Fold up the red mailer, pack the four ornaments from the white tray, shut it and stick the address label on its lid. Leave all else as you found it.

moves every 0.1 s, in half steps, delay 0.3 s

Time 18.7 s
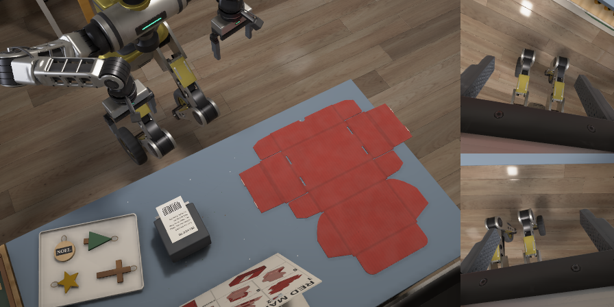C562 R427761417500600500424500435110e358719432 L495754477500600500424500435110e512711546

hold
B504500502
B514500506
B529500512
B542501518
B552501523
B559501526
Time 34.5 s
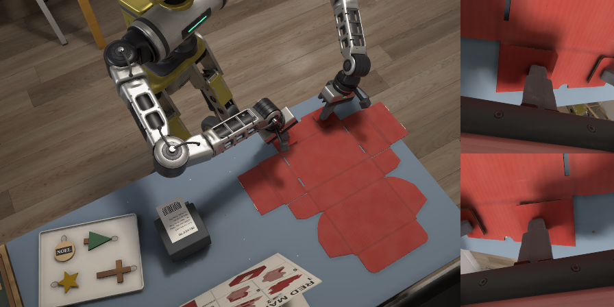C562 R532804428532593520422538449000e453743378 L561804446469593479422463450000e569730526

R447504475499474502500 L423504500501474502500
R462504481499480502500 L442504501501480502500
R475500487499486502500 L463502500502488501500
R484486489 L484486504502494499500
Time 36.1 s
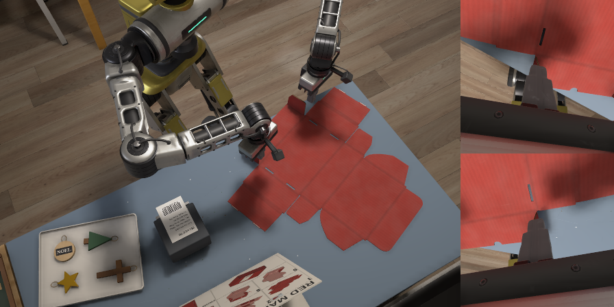C562 R515785400508600504436508424000e442727373 L556785449497600491436491424000e566711523

R544520408490500497500e534506512 L597520473498500491500
R543528410490500497500e537514515 L595528472498498491500
R541532418491500495500e539516515 L586532474498498491500
R526522449 L554522484500500494500
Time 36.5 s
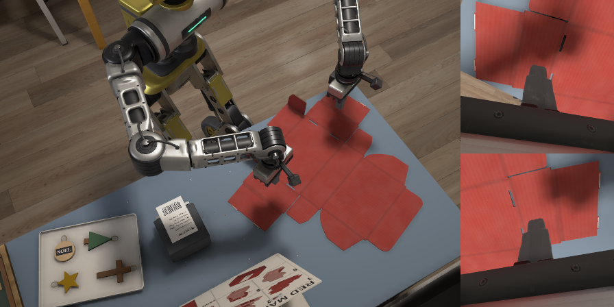C562 R525787378509600498436504423000e449728376 L580787443504600492435496424000e566715515

R509508482
R500500500498500499500
R500500500 L500500500
hold
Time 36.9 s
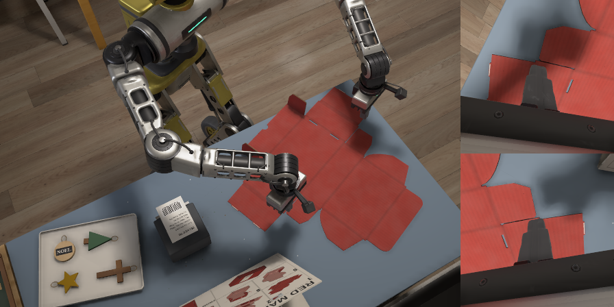C562 R532792364510599493436502423000e455731378 L594792438508599492436499424000e565720509

R503502497 L504502499
R510510480498500499500 L522510494499500498500
R518520464496500499500 L539518488499500496500
R514516471 L530516490
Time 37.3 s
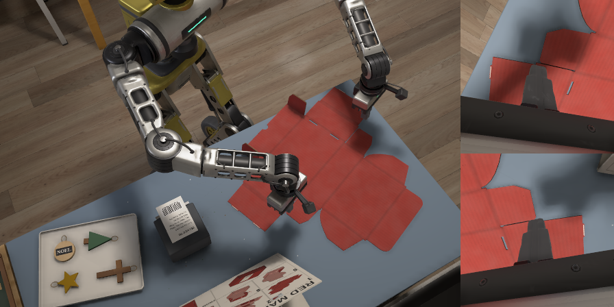C562 R532792364510599493436501423000e455731378 L594792438508599491436499424000e565720509

hold
R500498500 L500500500
hold
R502506501 L502506499
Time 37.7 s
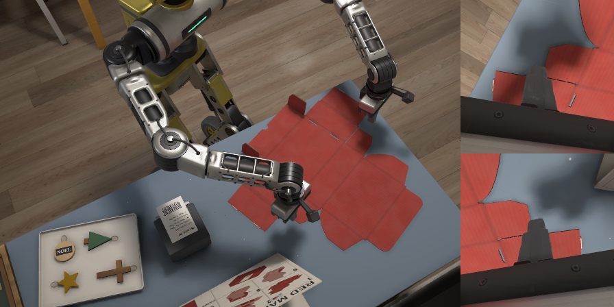C562 R535795359511599491436500423000e459733380 L600795437510599491436500423000e564724505

R504528501500502500500 L506528493500502500500
R504550501500504500500 L508550488
R504554501 L505554491500502500500
R503544503 L501542496
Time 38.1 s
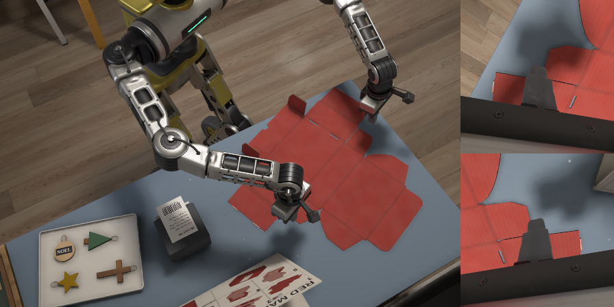C562 R535795359511599491436500423000e459733380 L600795437510599491436500423000e564724505

R503526503 L499526496
R505514505 L495514495
R507504506 L492504492
R508498508 L492500492
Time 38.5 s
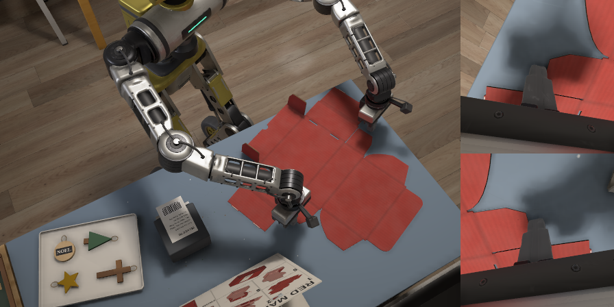C562 R535805359511599491434500424000e461738382 L601805435510599491434500424000e563731501

R506488508 L494490492
R508476510e498494499 L492476492e499480498
R511464513e504478499 L489462489
R514458516 L486458484
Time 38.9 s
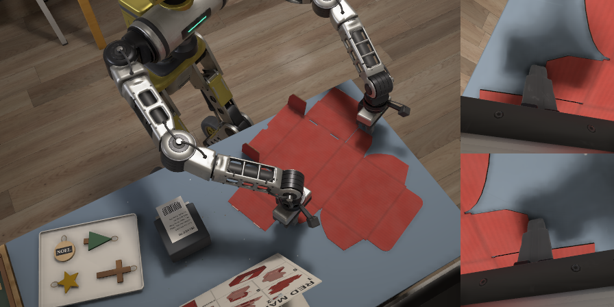C562 R536807360510599490434499425000e462739382 L600807434511599491435500424000e562732500

R517458519 L483460481
R516466519 L484466483
R503486505 L497486497
R489508489 L511510513
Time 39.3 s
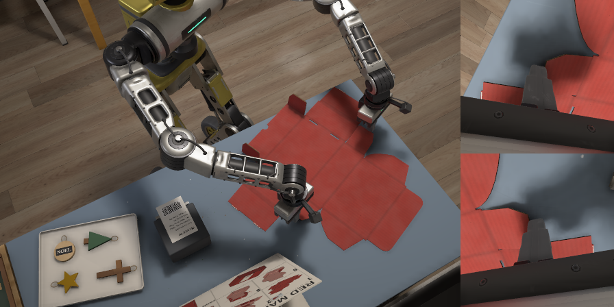C562 R537799361510599490434499425000e462734382 L599799433511599492435501424000e562727500

R483532481 L517532519
R486546484 L512544516
R494544492 L505544505e498518499
R502532501 L500532500e497510489
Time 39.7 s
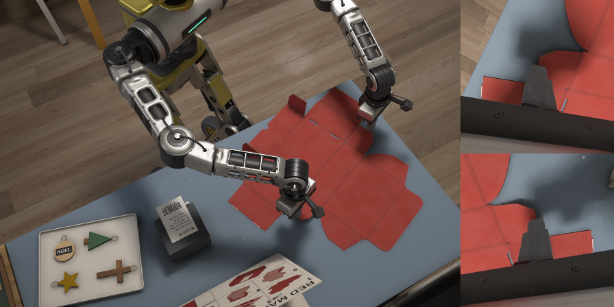C562 R537797361510599491435500424000e462734382 L599797433510599491434500424000e562726501

R509516507 L496516493e495504488
R511504507501500498500 L495504488e496504493
R512484510508498492500 L493486488492502506500
R515470514519496484500 L488472484481504516500
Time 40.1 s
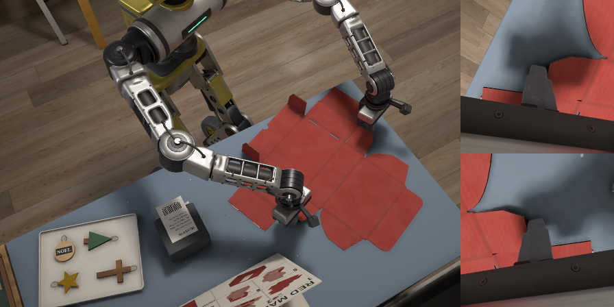C562 R536806360511599491435500424000e462739382 L601806434510599491435500424000e562730500

R521462522524496480500 L480462476476504520500
R525462530525494478500 L473462470475506522500
R533462538525494478500 L467464462475506522500
R539470546524494480500 L460470456475506522500
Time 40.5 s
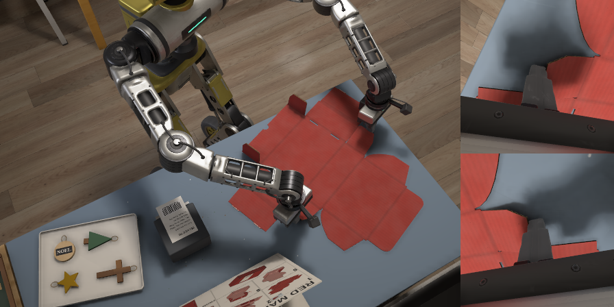C562 R538802361518598499436511424000e459738381 L599802432504598483434489426000e564730503

R539476548519496484500e507498504 L460476456481504516500
R535484547511498491500 L460482458489502509500
R535494545505498495500 L458496457495502505500
R536510543 L462510456
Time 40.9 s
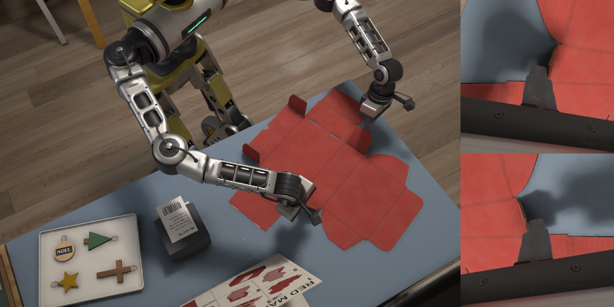C562 R544795368531594515441531425000e458739380 L594795425490594468435469431000e564731505

R535524539 L467524462e487504465
R530532533 L472530467e486508467
R522536525 L478536473
R516538519 L483540481
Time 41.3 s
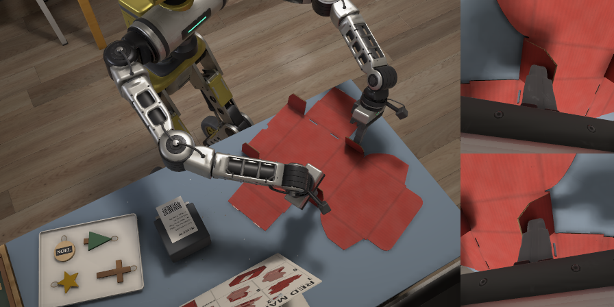C562 R552795379534592520443537426000e464740384 L584795415485592463435463434000e562732499

R511536513 L489536489
R505526505 L495524495
R499496498498500501500 L502494501502500499500
R494466492495502503500 L507466506505498497500
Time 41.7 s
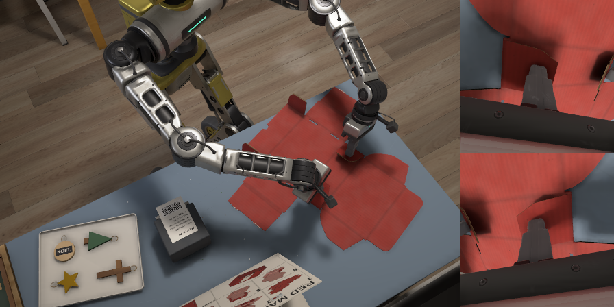C562 R557802384534592520443537426000e468744388 L580803410485592463435463434000e559736494

R486444484487504509500 L514446516511498489500
R479438478481504517500 L518438524519496483500
R476434473475504522500 L525432530525494478500
R469434471475504524500e508440502 L527436537527496478500
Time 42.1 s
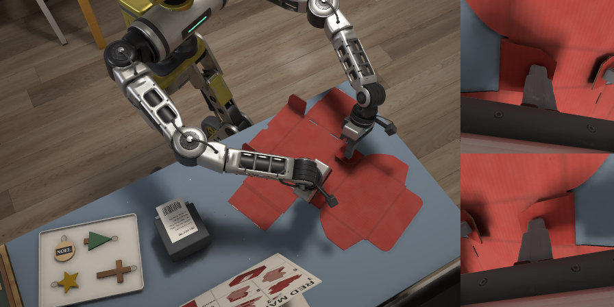C562 R556800383533593517442534426000e467740387 L581800411487593466435466432000e560732495

R438454468484504520500e472454480 L524456565522498487500
R408482466494502515500e434474455 L518482594516498496500
R393500466501500511500 L519498611510498501500e533472592
R393502468502500509500 L517502611510500503500e525476590
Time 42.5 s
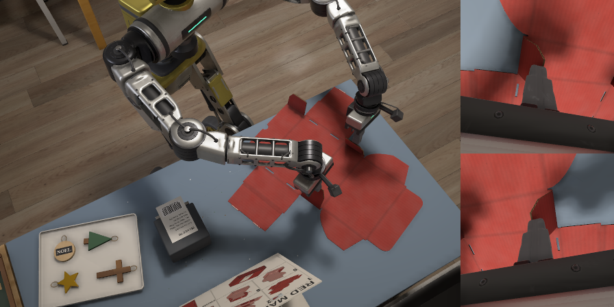C562 R551787378520598502437514424000e469731387 L585787417501598480434486427000e559723494

R393510468501500511500 L515508610509500505500e520486584
R393518468501500511500 L515518610512500503500
R396530469503500511500 L516528606512500503500
R400538470503500511500 L515536602512500503500
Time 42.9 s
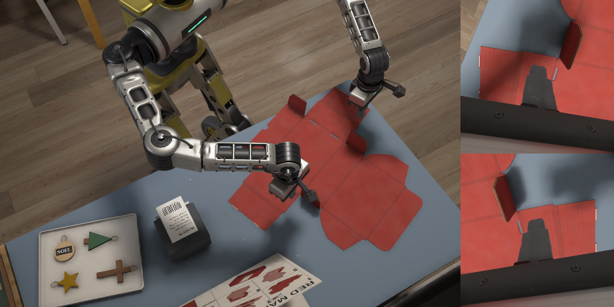C562 R531785371511599499435506424000e452727377 L589785438503599489434494425000e565717511

R418538475501500511500 L512538584510500503500
R439532481 L510532563506500502500
R467518491501500504500 L505520535504500501500
R488506497
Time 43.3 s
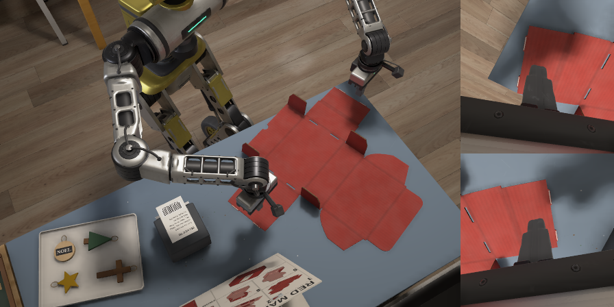C562 R508791364504600500435502424000e435729372 L592791461501600497434498425000e567717528

L500500500
R500500500
R500504500 L500504500
R501528502 L500526500e500502492
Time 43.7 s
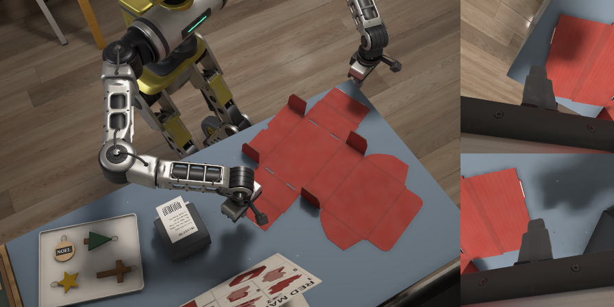C562 R500795362500600500435500424000e429731371 L594795470500600500434500425000e568719534

R503550505e510512501 L498550499
R503554505 L499552498
R503542503 L499544498
R503528503 L497526497
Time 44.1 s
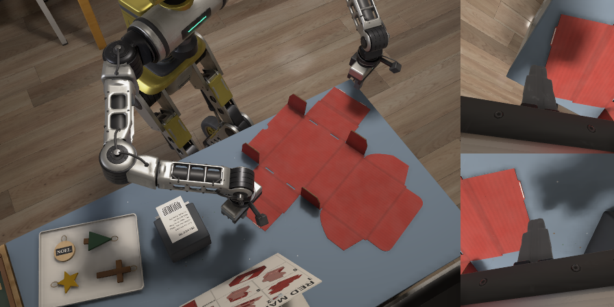C562 R500797362500600500435500424000e429732371 L593797470500600500434500425000e568720533

R505512505 L493514494
R506504508 L492504492
R508500508 L492500492
R508490508 L494488492
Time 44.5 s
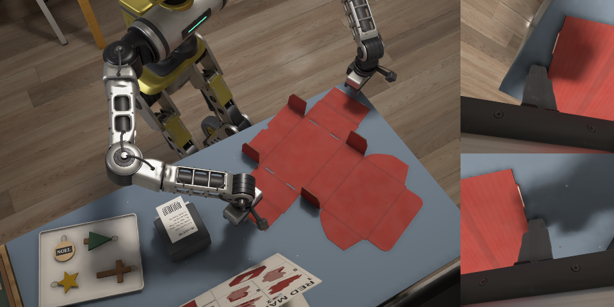C562 R501806363500600500435500424000e431735371 L593806469500600500434500425000e568723531

R508478508 L492476492
R511464513 L489464487
R514456516 L486458484
R519456522 L481456478
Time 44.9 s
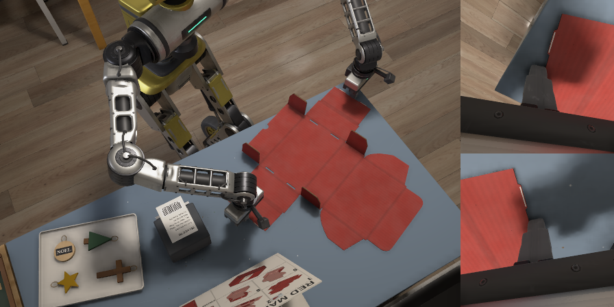C562 R501806363499600499434499425000e432735371 L592806469501600501435501424000e568723530

R519464522 L483462479
R505486505 L495486495
R489510489 L511512513
R484534481 L516534519
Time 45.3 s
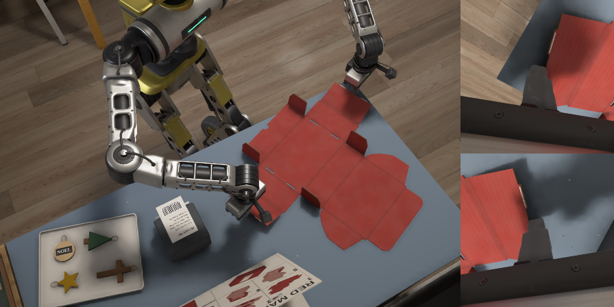C562 R503797366499600499434499425000e433731371 L590797466501600501435501424000e568719530

R487546486 L513546514e501514502
R494546492 L507546506
R502536501 L499534498
R505520505 L495520495
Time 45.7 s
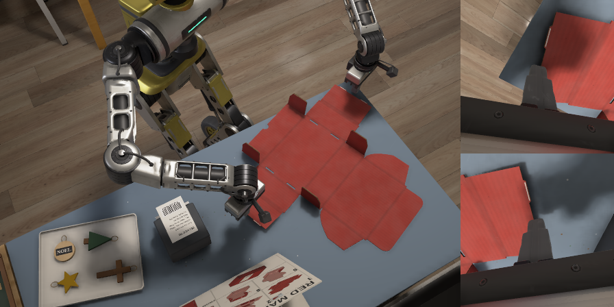C562 R502799364500600500435500424000e431733371 L592799468500600500434500425000e568721532

R506502508501500498500 L494504492498500501500
R509480511508500492500 L491482489490500508500
R514464516517500484500 L485464486481500516500
R520456524522500479500 L479454478476500520500
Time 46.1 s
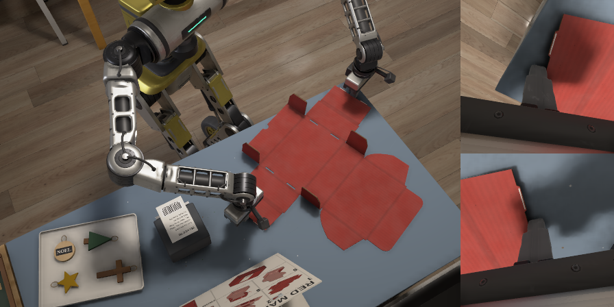C562 R501807363500600500435500424000e431736371 L592807468500600500434500425000e568723530

R526458532525498478500e484490498 L473458470476500520500
R534462541519498484500e500492500 L467464462483500516500
R539470546511498491500e516492500 L461470454491500510500
R544482552e531498502 L456480448
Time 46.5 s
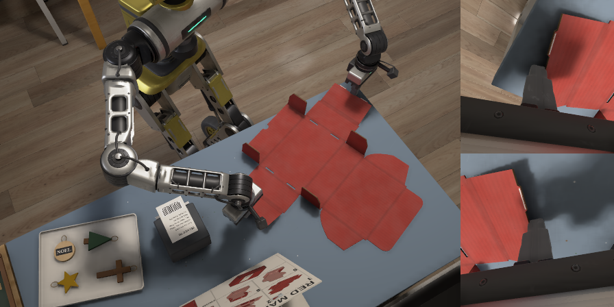C562 R503801365508599509434512425000e428735371 L591801467492599490435487425000e568723535

R541488549502500499500e534500503 L457488453498500501500
R541498549e538496504 L459498453
R539512546e536500506 L461512454
R534524541e531512507 L464524459
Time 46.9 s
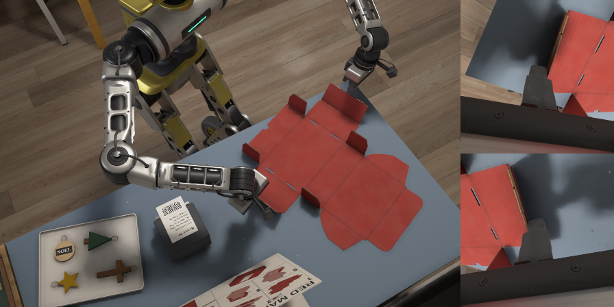C562 R510794373516597518437524426000e430733371 L584794459484597483437476426000e568722534

R530532535 L470532465
R524538527 L476538475
R517540519 L483540481
R511534513 L489536489
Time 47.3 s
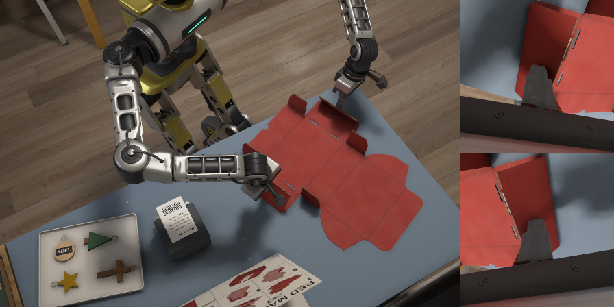C562 R518796383516597518437524427000e437734372 L576795449484597482437476427000e568722527

R504524507 L493526494e499506487
R498494499499500502500 L502494501501500498500
R494466492 L506466508502500499500
R488448484500500500500 L515448514
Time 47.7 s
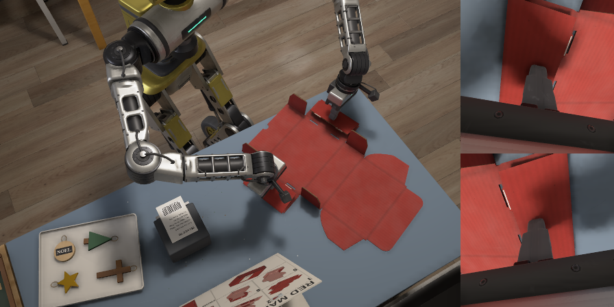C562 R522803387516597518437524427000e442738374 L572803445484597482437476427000e568726522

R481440478498500499500 L519440522
R476436473489500509500 L524434527508500492500
R478434475481500517500e508452502 L523434529519504483500e497476503
R498454499484500514500e525460507 L507454519515516483500e491460493
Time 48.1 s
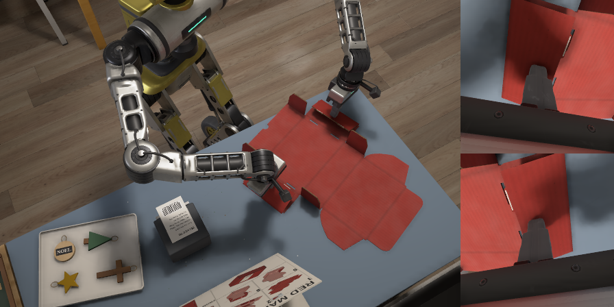C562 R521798386515597518436523427000e441735373 L573798446485597483437477426000e568723523

R520476524492500508500 L487480509504530493500e494470500
R531490538496500505500 L476490504499536498500e497486510
R534492541497500503500 L474492505497538497500e499494510
R534494543498500501500 L472492503497538497500
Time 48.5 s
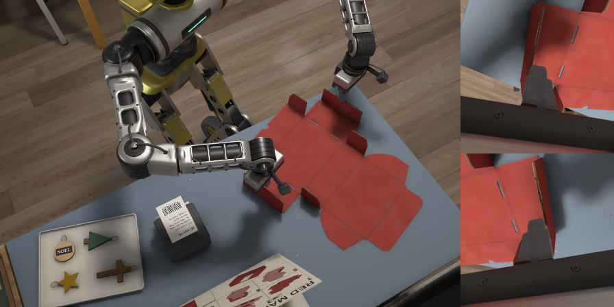C562 R517786382508599508435511425000e441727373 L577786452493599491431489428000e567716525

R534494541498500501500 L472494503497538497500
R534496541498500501500 L472496503497538497500
R536498543498500501540 L472496503497538497500
R534500543498500501540 L472496503497538497500
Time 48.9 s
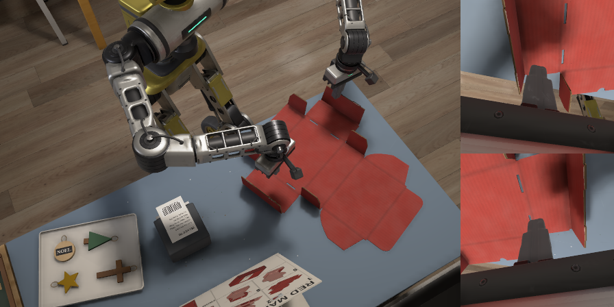C562 R524784391505600506435507425000e450726376 L571784452493599491414490450000e567713527

R534502541497500503540 L472496503497538497540
R534508541497500503540 L472498503497538497540
R532516540498500501540 L472500503497538497540e499494504
R526530532498500501533 L472502505497538497540
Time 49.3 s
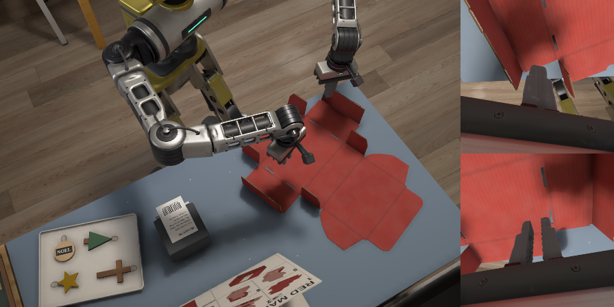C562 R532783401503600503435505424039e462725382 L564783453493599491402491480003e567714529

R520540524498500501500 L472500503497538497526
R512544516498500501500 L472502503497538497500
R506540508498500501500e512514510 L474502503496534499500
R501524502e505506505 L483502502498520499500
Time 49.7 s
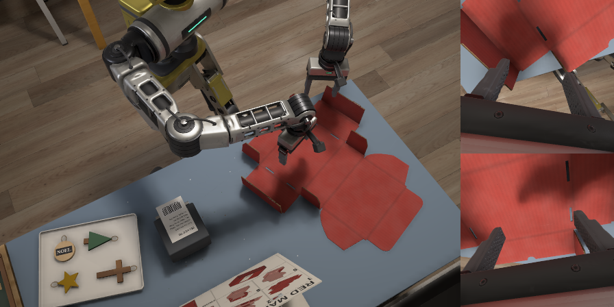C562 R538786408501600502435502424100e468727387 L559782454493599490400493505080e567713530

R502508501e502502501
Re500500500 L500500500500502500500
hold
hold
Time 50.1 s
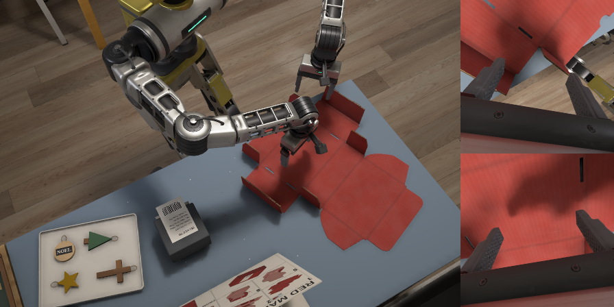C562 R540794410500600500434500425100e472730389 L554783454492599490404495528085e567714530

hold
hold
R500530500 L487502503499514498500
R500560500 L476504504497530497500
R500562500 L472506503497538497500
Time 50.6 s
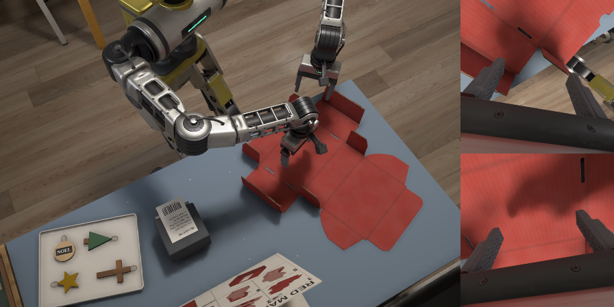C562 R540794410500600500434500424100e472730389 L554783454492599490404495529085e567714530

R500544500 L472506503497540497500
R500538500 L472508503497538497500
R500536500 L474508503497534497500
R500532500 L485506500498522499500
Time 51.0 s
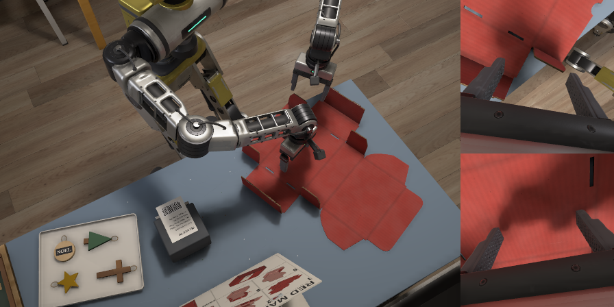C562 R540805410500600500434500424100e472736390 L550784455492599489413498549085e567715530

hold
hold
hold
hold
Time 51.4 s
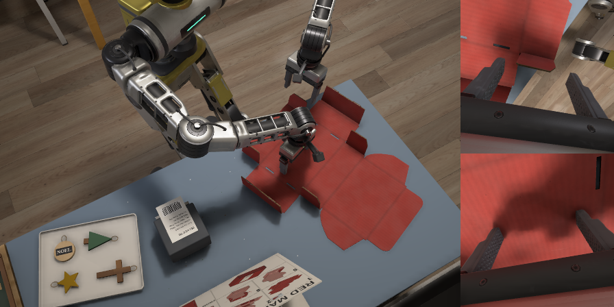C562 R540806410500600500435500424100e473737390 L545785456491599489425500566085e567716530

hold
hold
L505502497
R500534500
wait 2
L504516499
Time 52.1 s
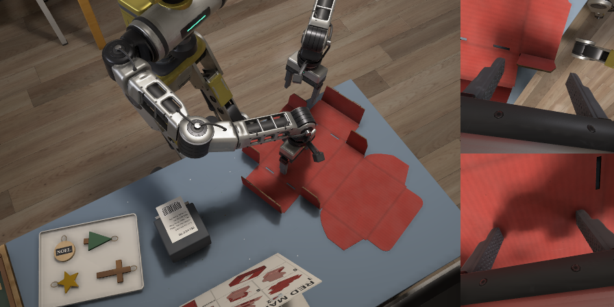C562 R540806410500600500435500424100e473737390 L545785455491599489424500565085e567716530

L504530499e500506494
Re501508502 L504544499e500510492
L504552499
L504548501
